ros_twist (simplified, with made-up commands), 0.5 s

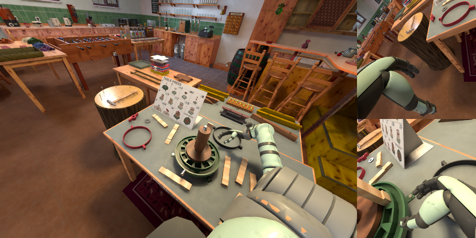R 302 -542 99, 21 86 -46, 79 -43 -44, 51, tips 13 7 105, 20 71 105, 6 71 105. L 501 322 222, 0 0 -100, -87 49 0, 66, tips 13 0 104, 20 -78 106, 5 -79 105. Base. Head -36 36. Camera 113 -41 625, 58 -48 -65, -58 -81 7

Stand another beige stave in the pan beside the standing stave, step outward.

right_twist: {linear: {x: -0.061, y: -0.058, z: -0.013}, angular: {x: -0.14, y: 0.39, z: -0.59}}
right_gripper: {position: 0.051}
right_thumb: {thumb_x: 0.000, thumb_y: 0.000, thumb_z: 0.000}
right_index: {index_x: 0.000, index_y: 0.000, index_z: 0.000}
right_middle: {middle_x: 0.000, middle_y: 0.000, middle_z: 0.000}
left_twist: {linear: {x: 0.000, y: 0.000, z: 0.000}, angular: {x: 0.00, y: 0.00, z: 0.00}}
left_gripper: {position: 0.066}
left_thumb: {thumb_x: 0.000, thumb_y: 0.000, thumb_z: 0.000}
left_index: {index_x: 0.000, index_y: 0.000, index_z: 0.000}
left_middle: {middle_x: 0.000, middle_y: 0.000, middle_z: 0.000}
cmd_vel: {linear: {x: 0.000, y: 0.000}, angular: {z: 0.000}}
head: {pan: 0.00, tilt: 0.00}
